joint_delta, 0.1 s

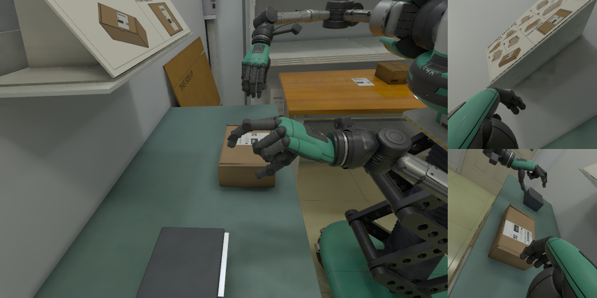R joints 103 68 -90 106 118 -60 -44, 495 -188 943, 3 6 -100, 26 96 6, 72, tips 15 3 124, 21 90 126, 4 90 126, -13 91 122, -27 89 109. L joints 4 46 -17 136 144 45 -109, 535 205 953, 84 0 -54, -54 -1 -84, 73, tips 15 -3 124, 24 -90 125, 7 -90 125, -10 -40 66, -21 -39 60. Torso joints 197. Base. Camera 534 565 1201, 10 -84 -54, -99 -8 -7

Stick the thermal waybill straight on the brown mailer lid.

R498554510487523481471501t500500500i500500500m500500500r500500500l499503498 L501502502500504500500500t500500500i500500500m500500500r500500500l500500500 B500500500
